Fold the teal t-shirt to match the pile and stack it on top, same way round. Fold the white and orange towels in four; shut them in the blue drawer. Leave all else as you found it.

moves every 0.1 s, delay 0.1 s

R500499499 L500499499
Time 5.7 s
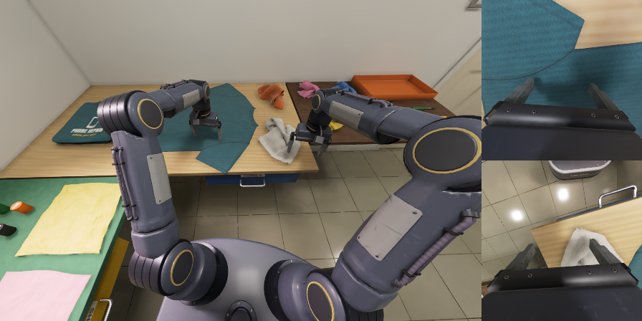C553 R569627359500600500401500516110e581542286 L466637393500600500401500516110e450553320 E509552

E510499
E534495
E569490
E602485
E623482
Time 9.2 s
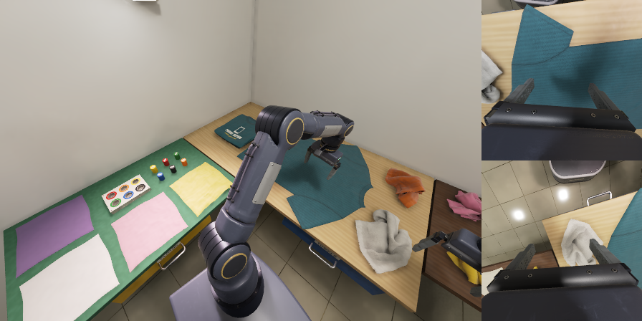C546 R640629276500600500441500581110e596544216 L591640373500600500441500581110e528555333 E554546

L499497500
hold
hold
E488505
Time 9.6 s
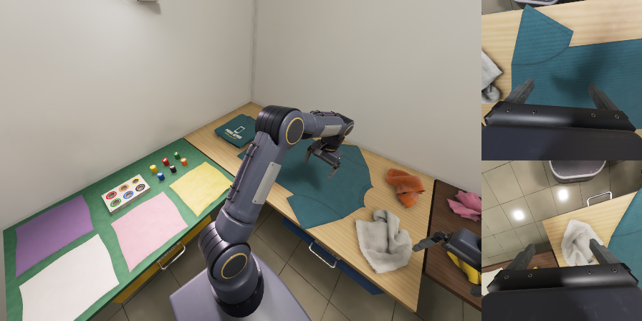C546 R640629276500600500441500581110e596544216 L591639373500600500441500581110e528555333 E554546

E462513
E431523
E410530
E411530
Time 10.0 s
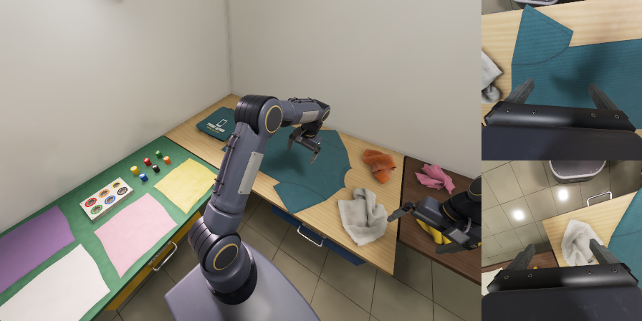C549 R631628299500600500429500570110e597543232 L566638386500600500429500570110e511554336 E545549

E434522
hold
hold
hold
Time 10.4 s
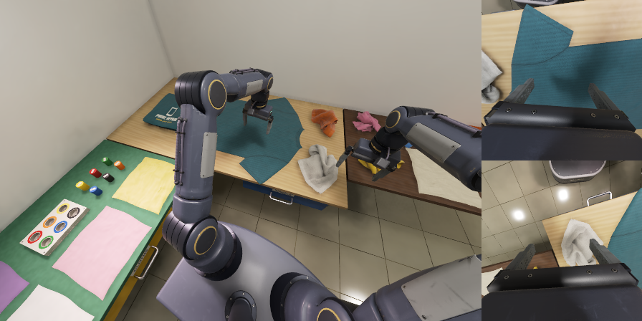C555 R608626331500600500412500548110e594541258 L522637398500600500412500548110e482553335 E529554

hold
hold
hold
R490503502500501500497 L487501501500504500497
R481506505500502500494 L475502504500508500494
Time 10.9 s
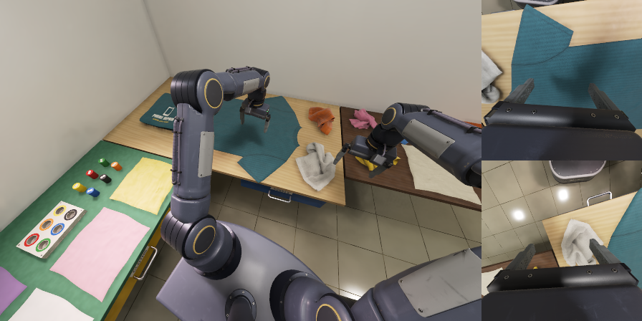C555 R606626333500600500412500548110e593541259 L519637398500600500413500549110e480553335 E529554

R476508507500503500500 L467502506500510500500
R476508507500503500495 L468502506500511500491
R478508506500503500500 L469502505500511500500
R477509506501503500497 L469503505500511500497
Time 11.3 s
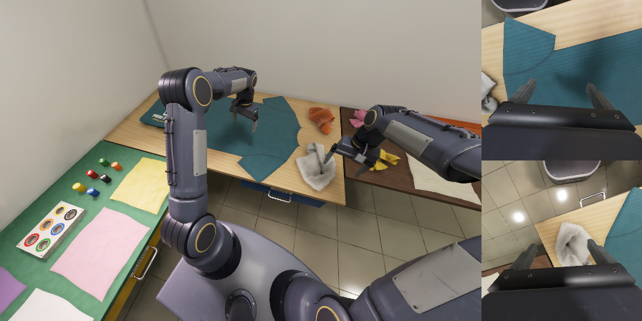C555 R598629335500600500414500551102e591542262 L508638401500600500420500560101e475552335 E529554

R477509506501503500500 L469503506500510500500
R476508507500503500497 L468502506501510500497
R477508507500503500500 L468502506501510500500
R477509507500503500497 L469502505500511500497
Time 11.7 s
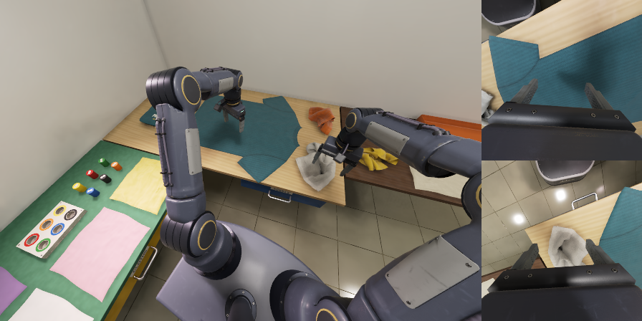C555 R588633338500600500416500555096e588542266 L495639403500600500430500571095e469552335 E529554

R478509506500503500500 L469502505500511500500
R477508506500504500497 L469502505500510500497
R477508506 L468503506500510500500
R478508507501503501497 L469503505500510500497
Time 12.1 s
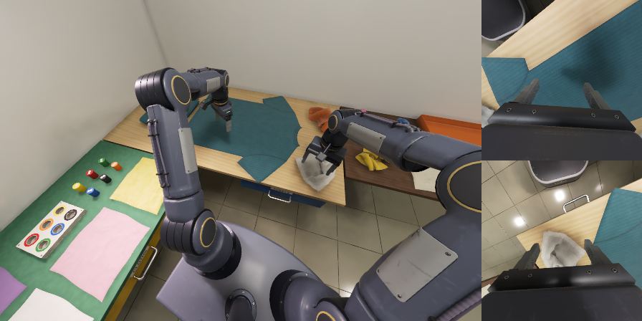C555 R579637341501600500419501559090e584543270 L482641406500600500441500581089e463553335 E529554

R478509507501503501500 L469502506500511500500
R477509506500503500497 L469502505501511500497
R477508506500503500500 L469502505501510500500
R478508506500503500497 L469502505500510500497
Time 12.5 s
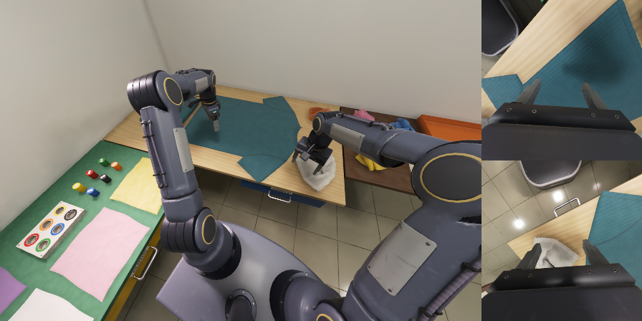C555 R569641344500600500421500562084e580545275 L469642408501600500455500589083e457555336 E529554

R478508506500503500500 L470502505500510501500
R477509507500503500497 L469503506500511501497
R478508507501503500500 L470502505500511500500
R479508506501503500497 L470502505500510500497
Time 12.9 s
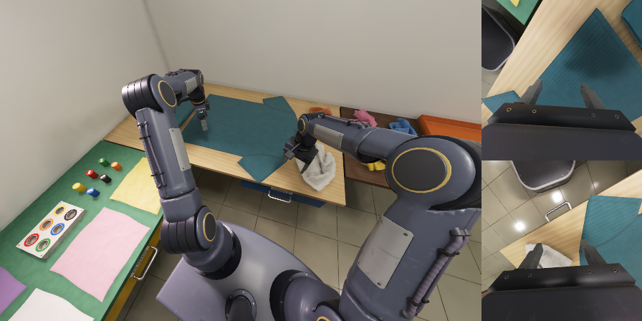C555 R560645348500600500424501565078e574547280 L456644411500600500469500595077e452558337 E529554

R477508505500503500500 L469502505501510500500
R477508506500503501497 L468502505501510500497
R477509507500503501500 L469502505500510500500
R478509507501503500497 L469502506500511500497
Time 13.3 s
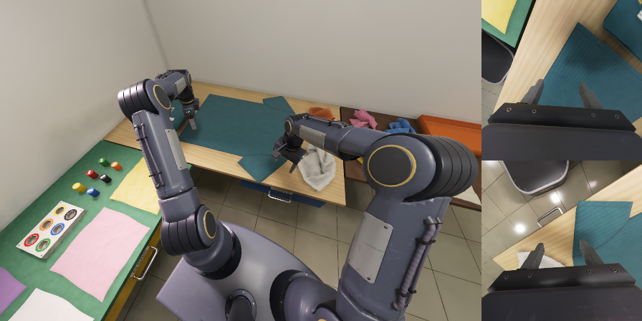C555 R551648350500600500427500569072e569550284 L443645413500600500483500599071e447562338 E529554

R477508507501503500500 L469502506500511500500
R478508506500503500497 L469502505500510500497
R478508506500503500500 L470502505501510501500
R479508505500503500500 L472502505501510501500
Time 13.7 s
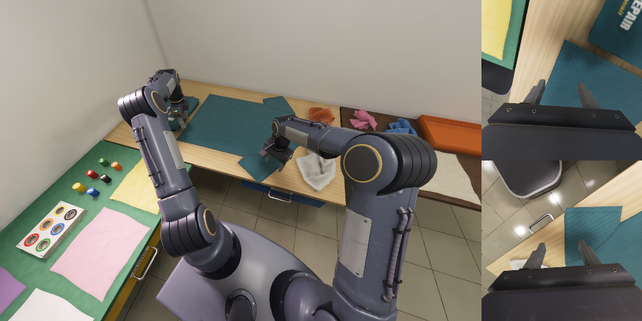C555 R541652354500600500430500572066e563554288 L430646416501600499498501600065e443568341 E529554

R487505503 L482500502500506500500
L494500500500502500500
R501499499 L500499499
hold
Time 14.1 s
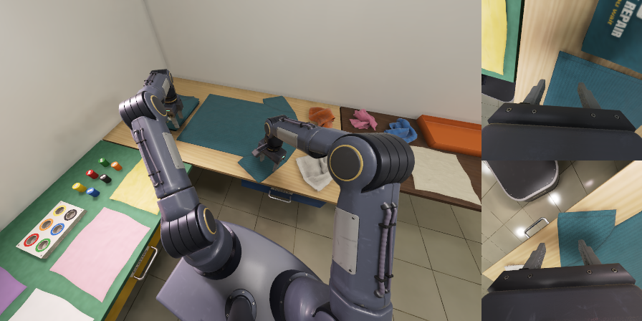C555 R537654355500600500432500573066e559556291 L424647417500600500506500600065e440572342 E529554

hold
hold
R500499498 L501498498
R500498498 L501497497
hold
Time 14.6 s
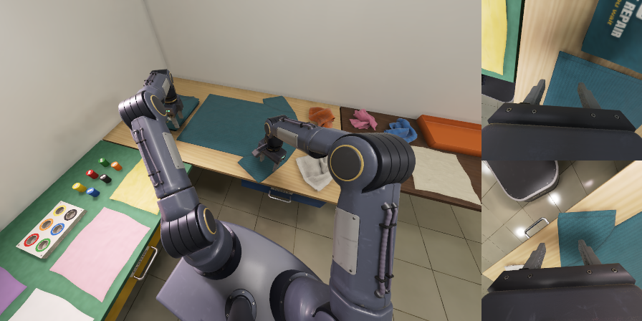C555 R537654355500600500432500573066e559556291 L424647417500600500506500600065e440572342 E529554

hold
L500499499
hold
R500504499500501500496 L498505499500502500497
R497511499 L494515500500505500500
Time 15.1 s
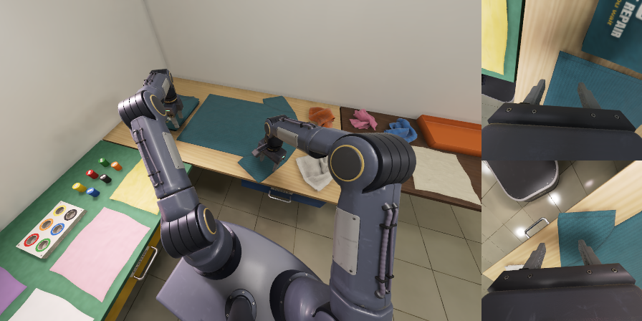C555 R537654355500600500432500573066e559556290 L424647417500600500505500600065e440571342 E529554

R495517500500502500493 L491523500500508500500
R494519500 L490525500500508500500
R496518501501502500497 L491523500501508500493
R496517500 L493522501500508500500
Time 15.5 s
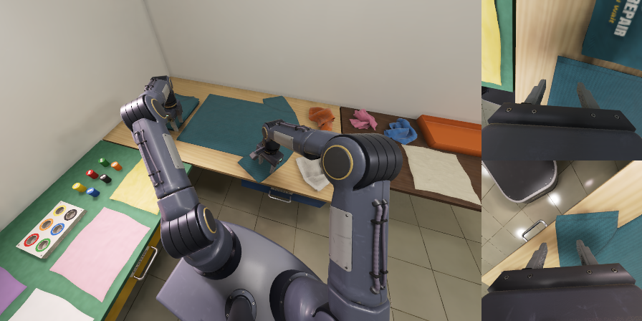C555 R535660355500600500434501575059e557559293 L421655418500600500515500599062e438576343 E529554

R497516500500502500497 L495521500500509500497
R498516499500502500500 L496521499500509500500
R500515499 L498520499501507500500
R500515498 L500519499
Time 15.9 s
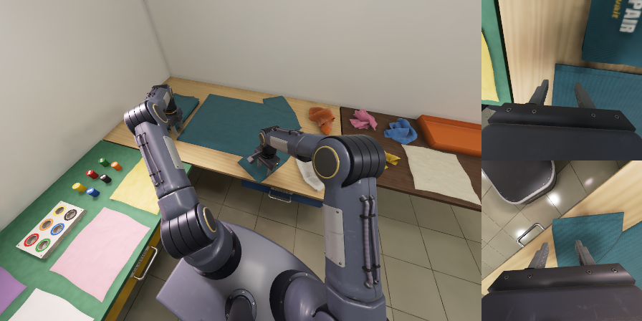C555 R533667356501600500436500576053e555563296 L418665418500600499527500596052e436582345 E529554

R501515499 L501520499
R500514499 L500519499
R501513499 L500517498
R500510499 L500513498
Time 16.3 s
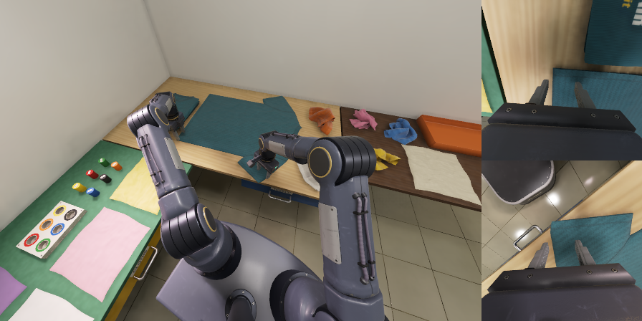C555 R533674356501600500436500577053e554566298 L418673418500600500530500595052e435586347 E529554

R501508499 L500509498
R500506499 L500505499
R501504499 L501503499
R500502499 L501502499
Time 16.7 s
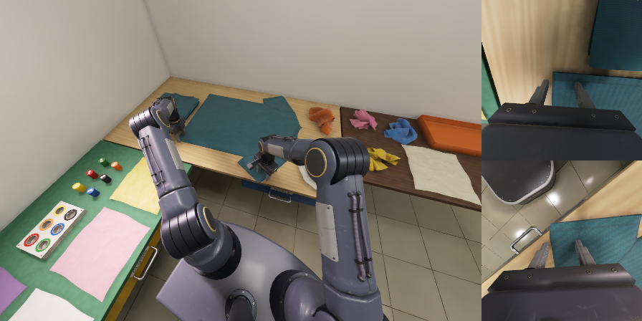C555 R533678356501600500436500577053e554568299 L418678418500600500530500595052e435589347 E529554

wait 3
R500500499 L501500499
R500501499 L501501499
R500502499 L500502499
R501502499
hold
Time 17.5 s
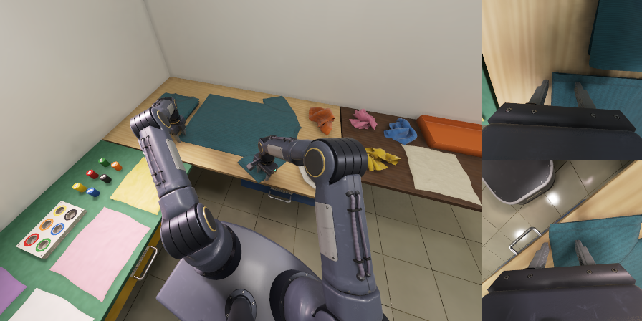C555 R533679356500600501436500577052e554569300 L418679419500600501530499595052e435589348 E529554

hold
R500501498500501500495 L501502498499500500495
R500501498499501500489 L501501498499500500490
R501501498499500500500
hold
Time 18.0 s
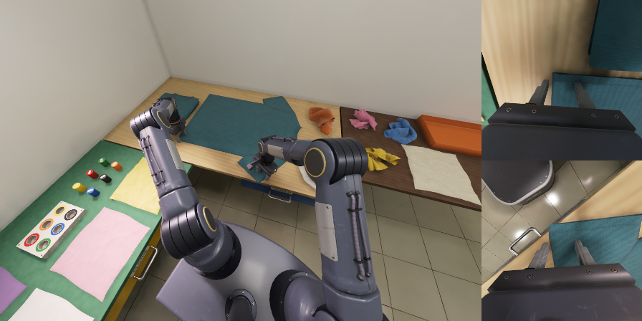C555 R533679356500600500436500577052e554569300 L418679419501600500530499595052e435590348 E529554

R501501498
hold
R501501498500500499493 L500501498499500501493
hold
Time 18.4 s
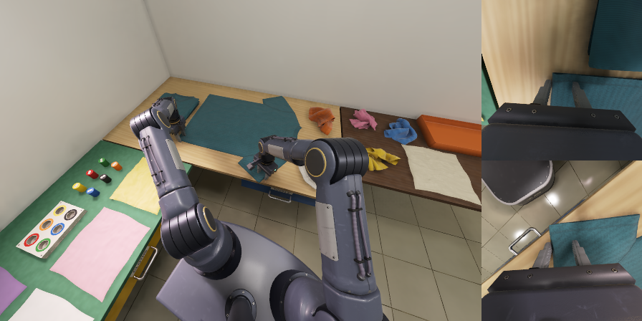C555 R533679356500600501436499577035e554569300 L418679419500600500530500595035e435590348 E529554

hold
L500501498500500500500
R501501498499500500495 L500501498500500500494
hold
hold
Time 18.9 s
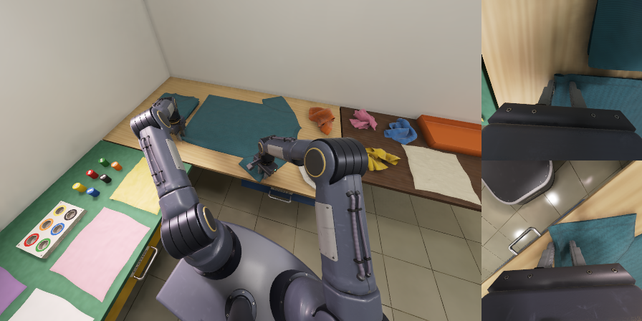C555 R533679356500600501436499577030e554569300 L418679419500600501530499595029e435589348 E529554

hold
R501501498500500500494 L500501497499500500495
hold
hold
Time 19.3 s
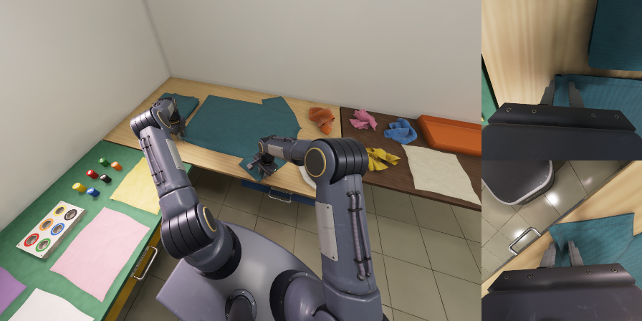C555 R533679356500600501436499577024e554569300 L418679419500600500530500595025e435589348 E529554

hold
R501501497499500499494 L500501498500500500494
hold
hold
R501501498
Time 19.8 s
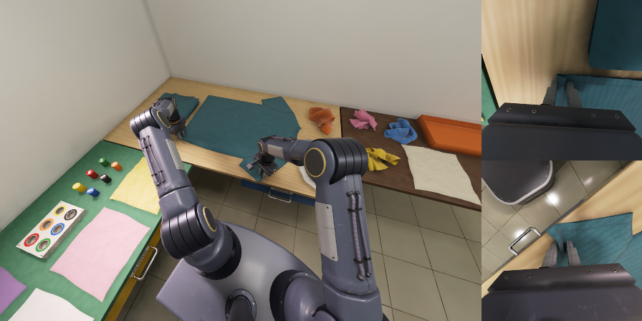C555 R533679356500600500436500577019e554569300 L418679419501600501530499595019e435589348 E529554

R501501498500500500495 L500501498499500501494
hold
hold
hold
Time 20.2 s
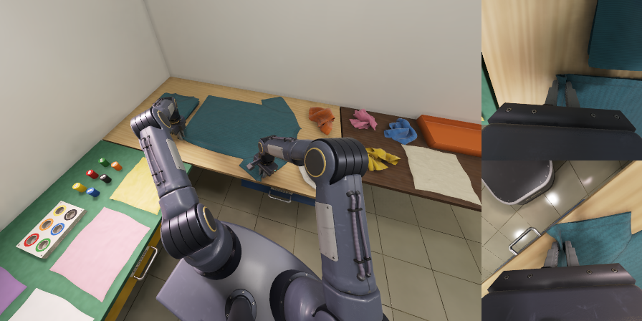C555 R533679356500600501436499577014e554568300 L418679419500600500530500595013e435590348 E529554

R501501498499500500493 L500501498500500500493
R501501498499500500493 L499501498500500500493
hold
hold
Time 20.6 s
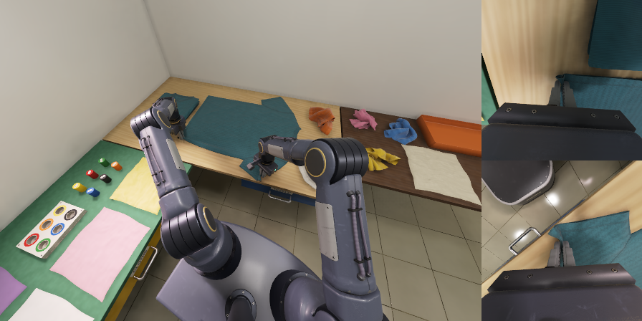C555 R533679356500600500436500577005e554569300 L418679419500600500530500595005e435589348 E529554

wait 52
R501492498 L500498498
R500483499 L500494499
R499478501 L500492499
R500479502 L500491500
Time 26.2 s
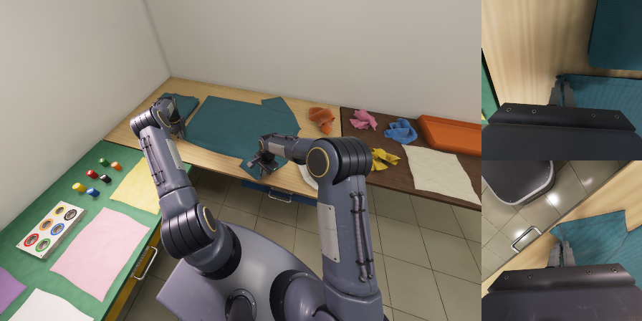C555 R533675356500600500436500577005e554567299 L418678418500600500530500595004e435589348 E529554

R501480504 L500493500
R501481505 L501493500
R501481505 L501493500
R501482506 L501493500
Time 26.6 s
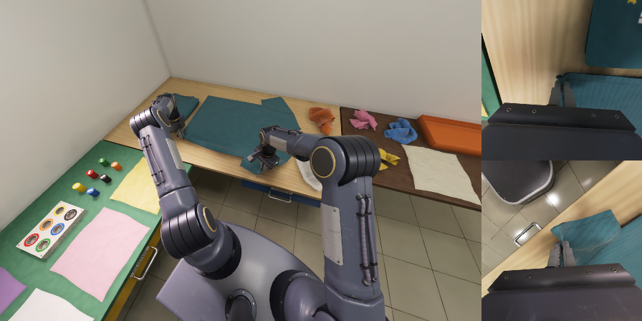C555 R533667358500600500436500577005e555564297 L418675419500600500530500595004e436588347 E529554

R502482507 L501494501
R502482509 L501493501
R503483510500499500500 L501494501
R503483510500497500500 L501493501
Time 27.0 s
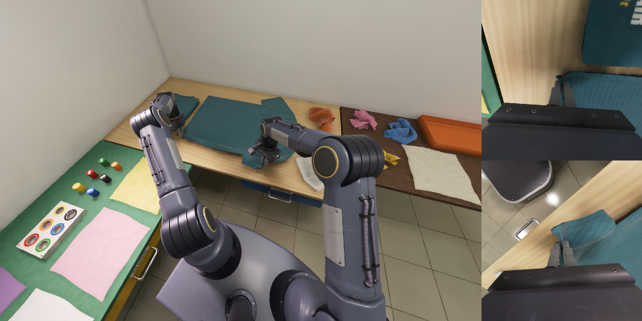C555 R534660362500600500436500577005e556563296 L418673420500600500530500595004e436588348 E529554

R503484511500496500500 L501494502
R503484512501495500500 L502494502
R503485513501496500500 L502494502
R504486514500496500500 L502494502
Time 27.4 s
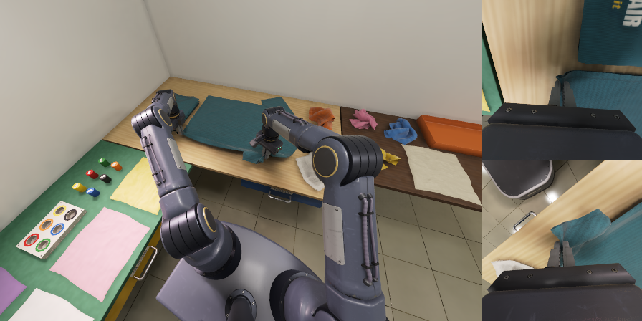C555 R535653367500600500431500573005e556564297 L419671421500600500530500595004e437588348 E529554

R504487515500496500500 L501494502
R504487515500496500500 L501494502
R504487515500496500500 L501494502
R504489514500496500500 L502495502
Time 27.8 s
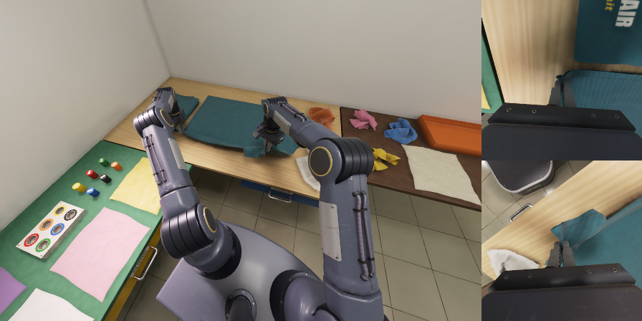C555 R536648374500600500427500569005e556568299 L419669422500600500530500595004e438589349 E529554

R503493510
L501498500
hold
hold
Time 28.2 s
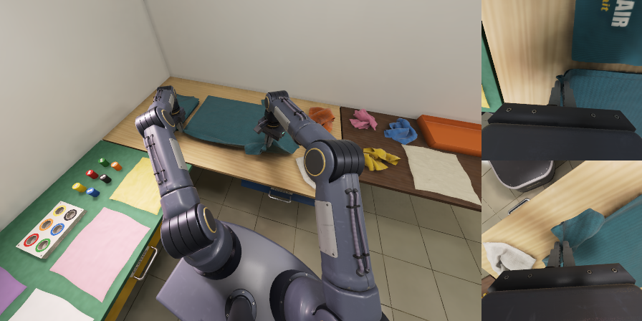C555 R537646377500600500425500567005e556572302 L419668423500600500530500595004e438590349 E529554

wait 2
L500499498
R501500499e502500502 Le499502501
Re502497503 Le499500502
Re501494504 Le500497503
R500500498e500491504 Le500496503
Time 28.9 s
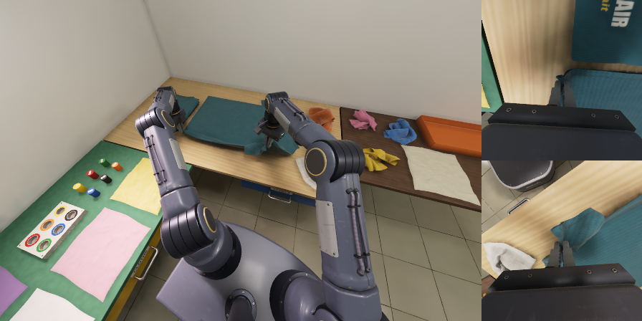C555 R537647377500600500426500567005e556573302 L419669423500600500530500595004e438591349 E529554

Re499490504 L500500499e500495503
Re499489504 Le500495504
Re499489505 Le500495504
Re500490505 Le500494503
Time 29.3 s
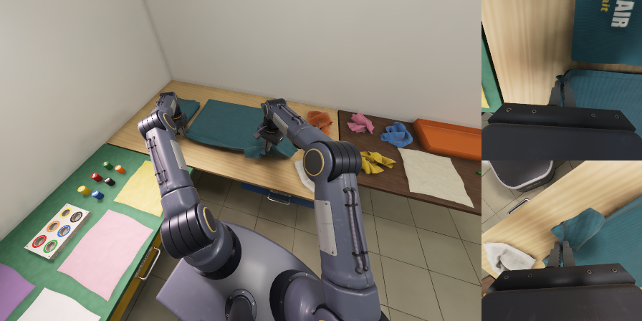C555 R537654377500600500425500567005e556575303 L419677423500600500530500595004e438595350 E529554

Re500491504 L501499498e501495503
Re499493504 L501498498e501497503
R501498498e499494503 Le501498502
Re499497502
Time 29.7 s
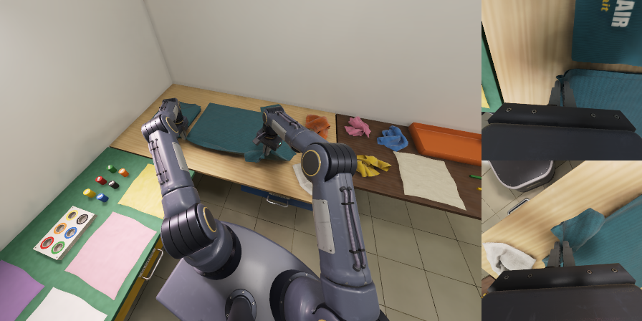C555 R537663377500600500426500567005e556578305 L419685423500600500530500595004e438599351 E529554

R500498499
hold
hold
hold
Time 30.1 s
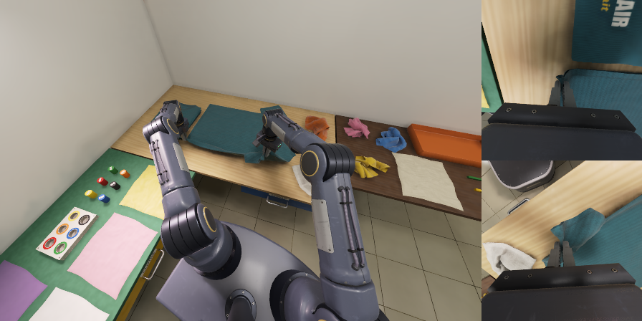C555 R537664377500600500426500567005e556579305 L419687423500600500530500595004e438601351 E529554

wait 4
R501499498 L501498498
hold
R502499497 L501498497 B501501501
R502499496 L502499496 B502502501
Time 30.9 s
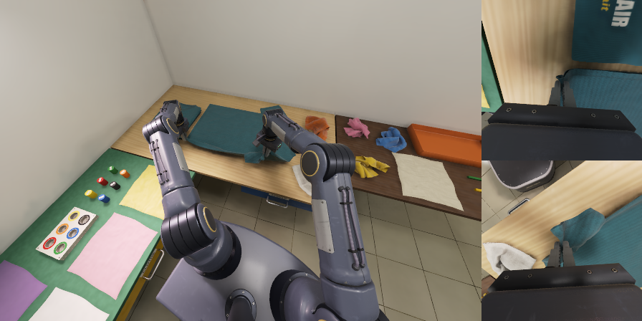C555 R537664377500600500426500567005e556579305 L419686423500600500530500595004e438600351 E529554

R502499495 L502499496 B503502501
R502499494 L503498496 B503502501
R503498493 L503498495 B504503502
R503499492 L504498494 B504504502
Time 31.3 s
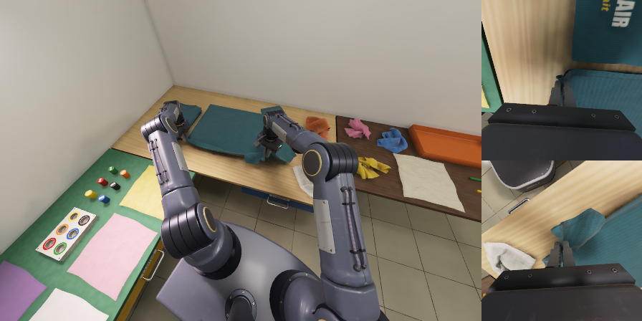C555 R538664376500600500426500567005e557577304 L420687422500600500530500595004e437598351 E529554

R503499493 L504499493 B505504502
R504499492 L505498493500501500500 B505504502
R505499490500501500500 L505498492 B506505502
R505499490 L505499493 B507506503
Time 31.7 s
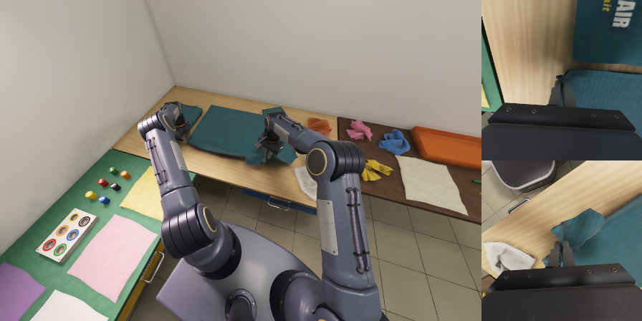C555 R539664373500600500425500567005e558574303 L422686420500600500530500595004e437595350 E529554

R504499489 L505499492 B507506503
R505499488 L507499491500501500500 B508506503
R506499487500501500500 L508498490 B508506503
R506499487 L507497490 B509507504
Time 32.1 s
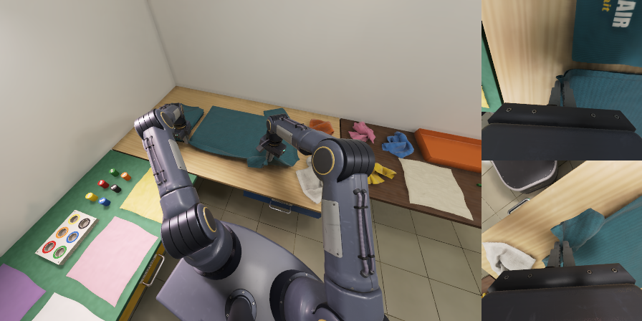C555 R541664369500600500426500567005e560570301 L424687417500600500531500595004e437591349 E529554

R506499486500501500500 L507499489 B509508504
R506499485 L507499489500501500500 B510508504
R507499485500501500500 L508499488 B510508504
R507499485 L509498488500501500500 B510508505
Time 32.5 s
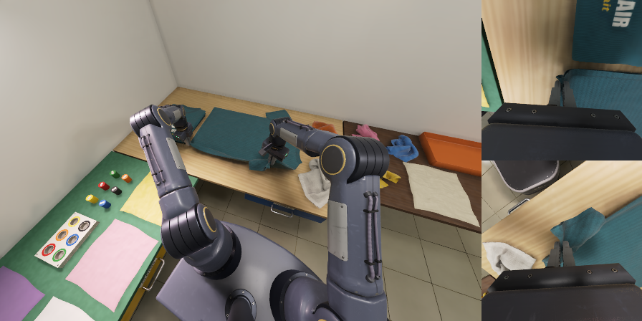C555 R544664363500600500427500568005e562565298 L427687413500600500532500595004e436585347 E529554

R507499484500501500500 L509498487 B510509505
R507499483 L508499487500501500500 B511509505
R508499482500501500500 L509498486 B512510505
R508499483 L509499487500501500500 B512510505
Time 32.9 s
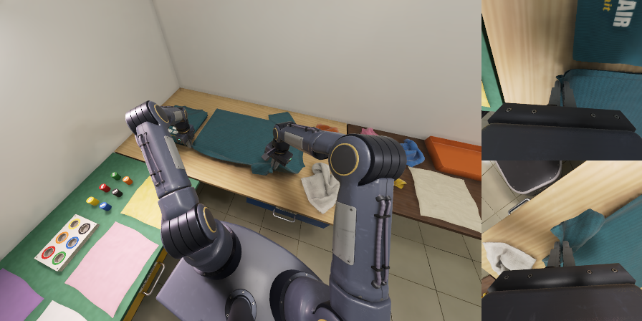C555 R546664358500600500428500569005e564561295 L430686409500600500533500594004e437581346 E529554

R508499482500501500500 L510499486 B512510505
R507499482500501499500 L509499486500501500500 B512510505
R508499480 L510498485 B513511506
R508499481500501500500 L509499485500501500500 B513511506
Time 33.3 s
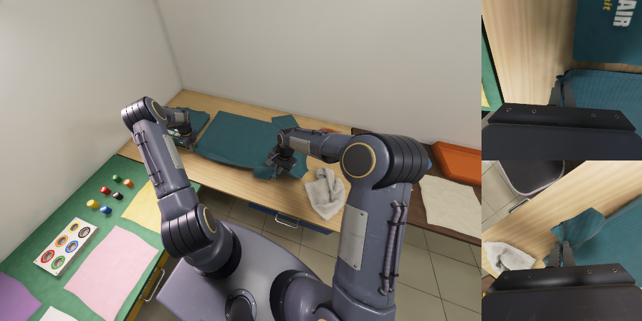C555 R549664351500600500429500570005e566557291 L434686404500600500534500594004e437577344 E529554

R508499481500502500500 L509499485500502500500 B513511505
R508499480 L510498484 B514511505
R507499480500501500500 L510498484 B514511506
R508500480 L510499485500501500500 B514511506
